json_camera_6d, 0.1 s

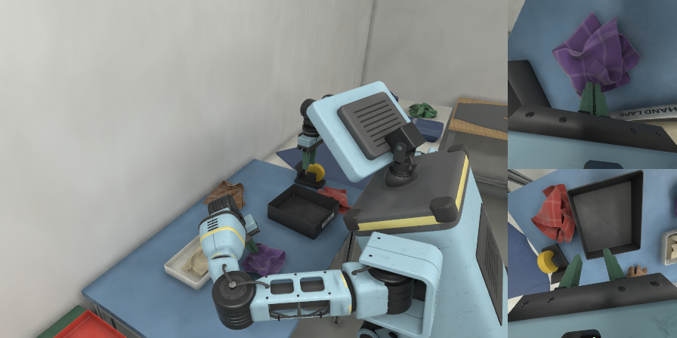R 206 -20 1265, 0 87 49, -62 39 -69, 40. L -1 264 1114, 44 71 56, -86 51 3, 2. Base. Camera 821, -1 -86 -50
{"right": {"position": [0.206, -0.020, 1.265], "rotation": [0.787, 0.305, -0.537, -0.618, 0.386, -0.685], "gripper": 0.040}, "left": {"position": [-0.001, 0.264, 1.114], "rotation": [0.264, 0.492, -0.830, -0.861, 0.508, 0.028], "gripper": 0.002}, "base": [0.000, 0.000, 0.000]}

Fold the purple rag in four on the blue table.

{"right": {"position": [0.206, -0.020, 1.265], "rotation": [0.786, 0.305, -0.537, -0.618, 0.387, -0.685], "gripper": 0.040}, "left": {"position": [-0.002, 0.267, 1.116], "rotation": [0.346, 0.476, -0.808, -0.807, 0.591, 0.002], "gripper": 0.003}, "base": [0.000, 0.000, 0.000]}
